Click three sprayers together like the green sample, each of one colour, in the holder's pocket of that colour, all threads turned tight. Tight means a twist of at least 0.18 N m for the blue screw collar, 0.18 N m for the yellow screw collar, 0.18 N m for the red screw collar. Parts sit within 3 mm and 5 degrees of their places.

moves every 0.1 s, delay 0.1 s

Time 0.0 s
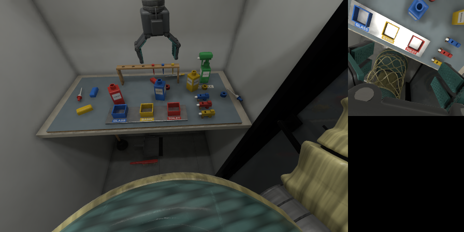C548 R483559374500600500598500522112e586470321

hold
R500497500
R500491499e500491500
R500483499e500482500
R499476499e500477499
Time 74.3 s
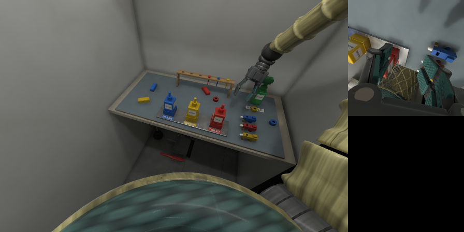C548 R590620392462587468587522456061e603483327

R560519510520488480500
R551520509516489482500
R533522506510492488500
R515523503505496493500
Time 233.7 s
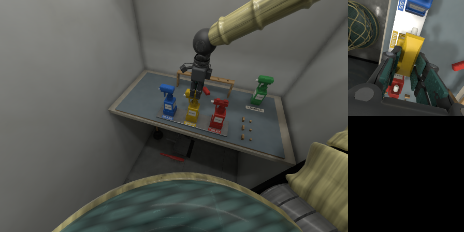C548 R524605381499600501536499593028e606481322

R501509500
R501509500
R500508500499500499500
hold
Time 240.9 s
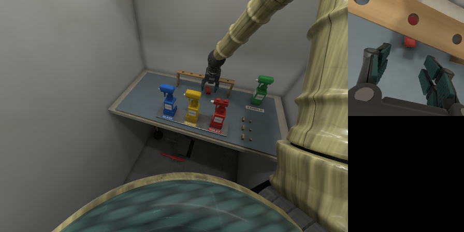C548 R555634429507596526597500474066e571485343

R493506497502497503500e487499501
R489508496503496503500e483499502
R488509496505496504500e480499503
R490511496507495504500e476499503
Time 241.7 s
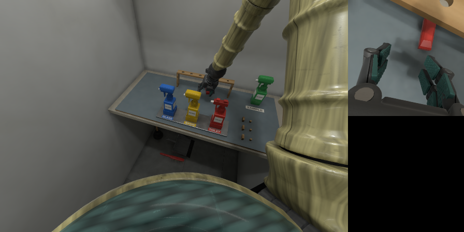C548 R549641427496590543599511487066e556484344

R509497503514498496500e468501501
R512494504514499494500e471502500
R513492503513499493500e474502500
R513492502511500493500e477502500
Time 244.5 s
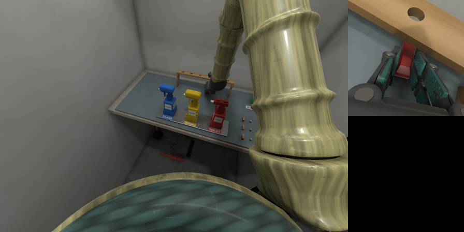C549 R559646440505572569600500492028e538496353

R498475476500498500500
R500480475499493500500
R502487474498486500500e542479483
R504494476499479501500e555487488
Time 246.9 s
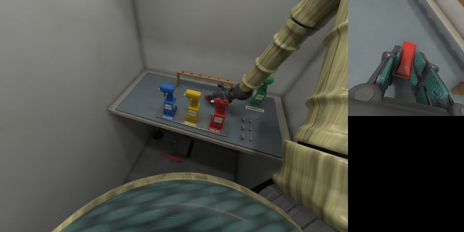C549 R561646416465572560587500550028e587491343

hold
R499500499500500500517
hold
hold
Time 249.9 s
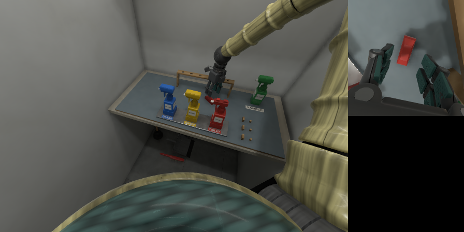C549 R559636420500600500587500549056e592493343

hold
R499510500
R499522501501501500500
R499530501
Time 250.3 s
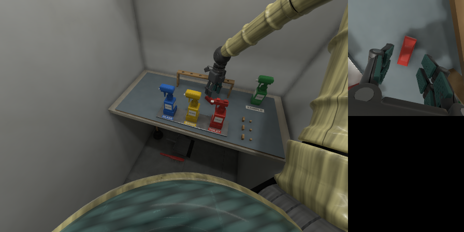C548 R559637421500600500587500549056e592493344

R498530501500501500500
R499524499
R500515499
R500506500
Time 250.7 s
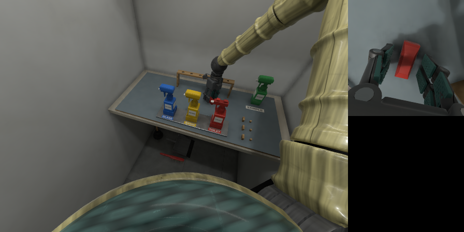C549 R558649421500600500588500548056e588500350

hold
hold
R499499499500500500460
R500500499500500500460
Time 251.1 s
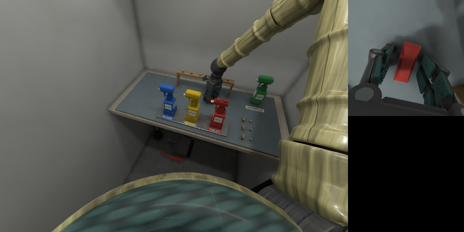C549 R558651421500600500588500548056e588501351

R500500500500500500460
R500500500500500500462
hold
hold
hold
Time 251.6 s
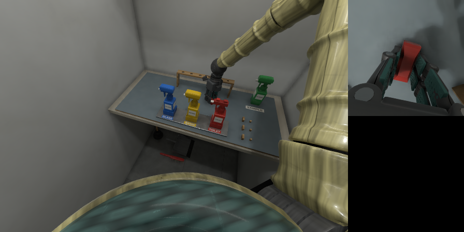C548 R558651421500600500588500548028e588501351

hold
R499488500e504494494
R499475499e506487488
R499459497500503500500e506477480
R499448494500507499500e504470473
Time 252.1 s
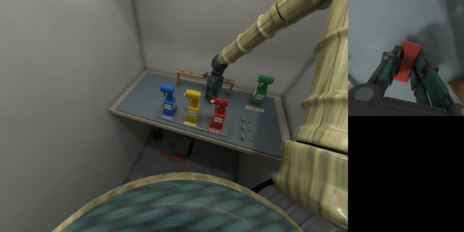C549 R558644420500600500588500548028e589498348

R499441489500514499500e498463467
R499442483499523500500
R498450476499532500500
R497460471499539499500
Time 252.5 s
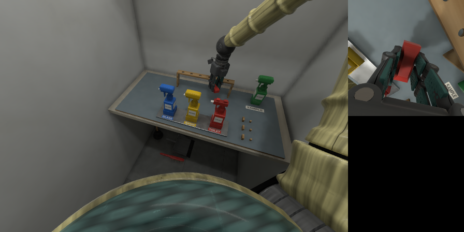C548 R558620415500600501597500522028e589482334

R496471469500543499500
R496479468500543500500e466470471
R498484468499543500500e466474473
R499485468499544500500e463477473
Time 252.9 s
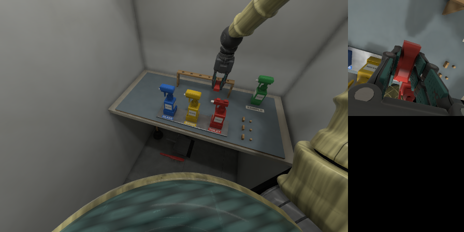C548 R557608401500600501592500460028e575467320

R497485469499543500500
R496483468500543500500
R497483468500543500500
R498484468499543500500
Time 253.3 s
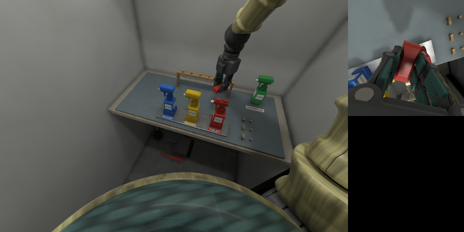C548 R556601388500600501548501412028e558457307

R498485469499543500500
R497486471499540499500e459491472
R497490475499534499500e466495478
R498497481500527500500e472498486
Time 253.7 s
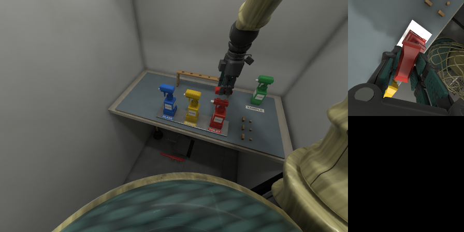C548 R554595374500600500487500401028e540451294

R500508489500517500500
R500515495500508500500
R500512498499503500500
R500504499
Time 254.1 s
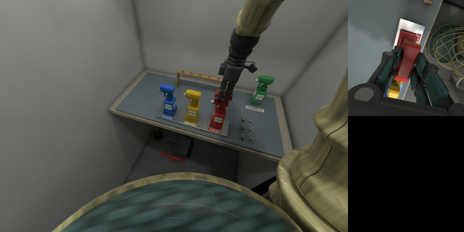C549 R554598370500600500465500406028e531451292

hold
hold
hold
R499505501501499500500
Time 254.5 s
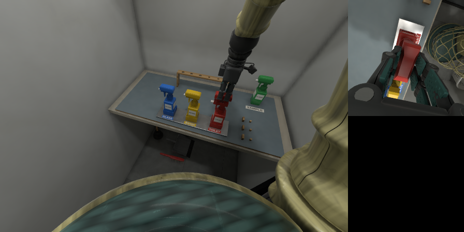C548 R554599370500600499465500406028e531452293

R499509501
R499511500501499500500
R500511500
R500510500
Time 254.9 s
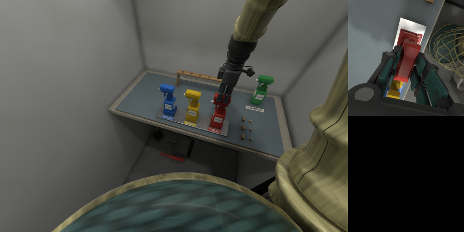C548 R554603370500600501466501406028e532453295

R500509500
hold
R499501499
hold
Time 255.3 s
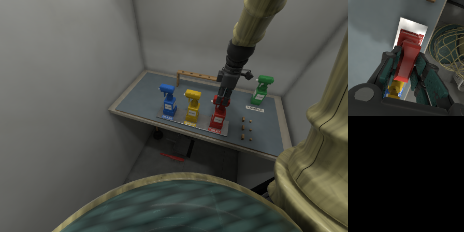C549 R554606370500600501466501406028e533454298

hold
R500500500
R500503500
R500506500
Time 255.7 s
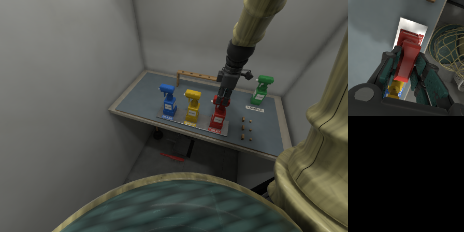C548 R554606370500600501466501406028e533454298

R499507499
R499510499
hold
hold
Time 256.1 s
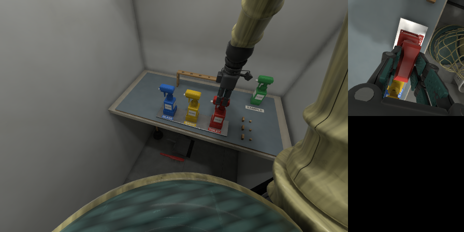C548 R554606371501600501466502406028e532454299

R500507500
R501505500499500502517
R500504500
R500502500
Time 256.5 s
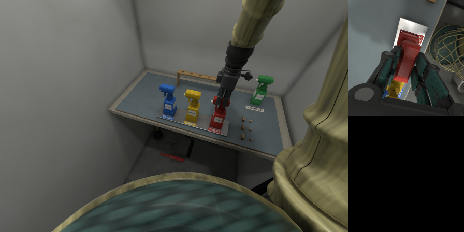C548 R554607370501600500466501406038e532454299

hold
hold
hold
hold
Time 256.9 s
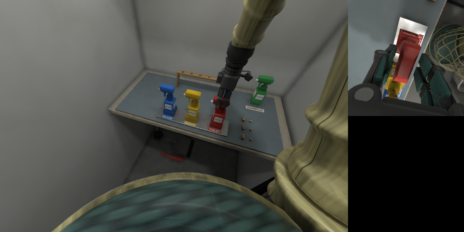C548 R554607370500600500466500406045e533454300

hold
hold
R500489500
R500478500500500500540
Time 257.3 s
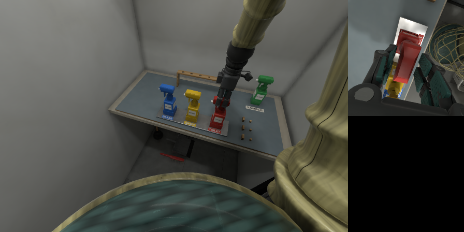C548 R554607370500600500466500406045e533454300

R499466499500500500540
R499458499500500500540
R499453500500500499540
R500453501500500499527e493492466
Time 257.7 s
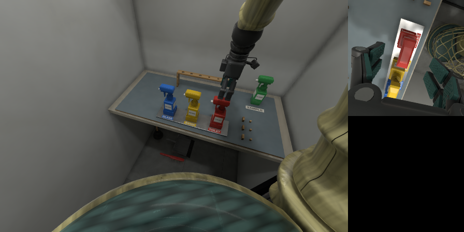C548 R554591370500600501466501406092e530450289

R500463500e495495475
R501475500e484500486
R500488501e484502495
Re493501500
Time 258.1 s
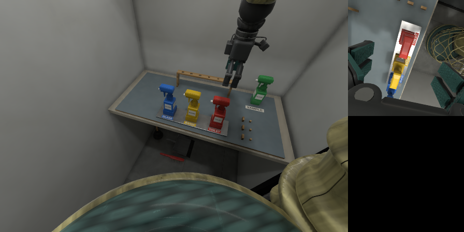C548 R554576370500600501466501406112e525448277

hold
hold
hold
hold
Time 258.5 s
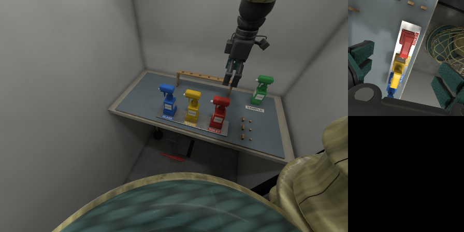C548 R554576370500600501466501406112e523449277

hold
R499500500
hold
hold
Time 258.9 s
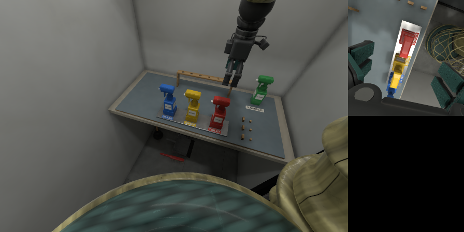C548 R554576370501600500466501406112e523449277

hold
hold
hold
hold
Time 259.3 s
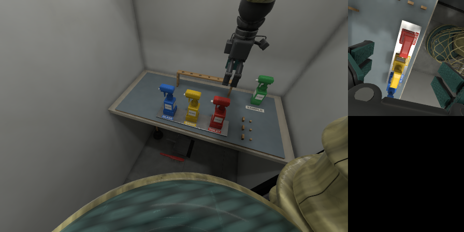C548 R554576370501600500466501406112e524449277

hold
hold
hold
hold
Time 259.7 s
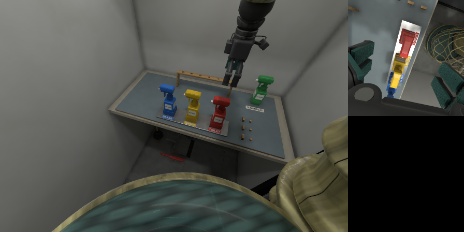C548 R554576370501600500466501406112e524449277

done
